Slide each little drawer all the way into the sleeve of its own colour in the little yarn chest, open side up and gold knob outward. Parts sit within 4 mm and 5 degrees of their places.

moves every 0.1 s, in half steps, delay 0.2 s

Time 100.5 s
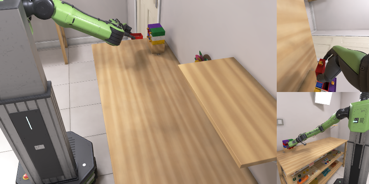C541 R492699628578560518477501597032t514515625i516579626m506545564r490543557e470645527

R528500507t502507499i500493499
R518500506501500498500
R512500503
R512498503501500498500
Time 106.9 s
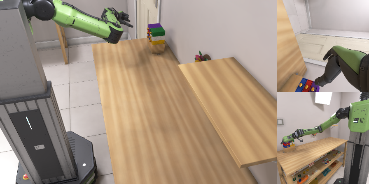C541 R485684637582554520478498597049t515503624i516590626m506544574r490540566e466649533

done
